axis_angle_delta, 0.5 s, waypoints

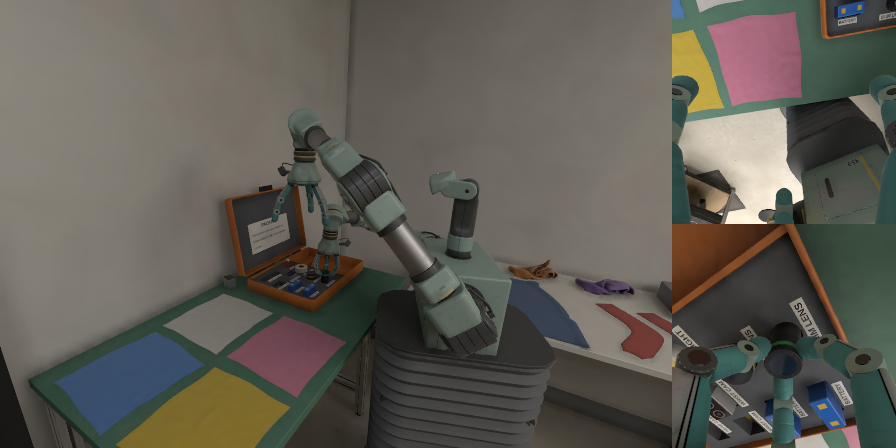R 439 -302 84, 9 -3 -100, -16 99 -4, 27, tips 0 -21 146, 18 10 146, -20 11 146. L 453 -1 396, 0 0 -100, 0 -100 0, 142, tips 0 82 147, 71 -41 147, -71 -41 147. Base. Camera 246 818 622, 13 -95 -28, -99 -15 4

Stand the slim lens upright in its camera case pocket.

right position: 0.0 0.0 -1.2; gripper: 1.2; thumb: 0.0 1.0 -0.5; index: -1.4 -0.7 -0.7; middle: 1.3 -0.7 -0.6
base: 0.0 0.0 0.0
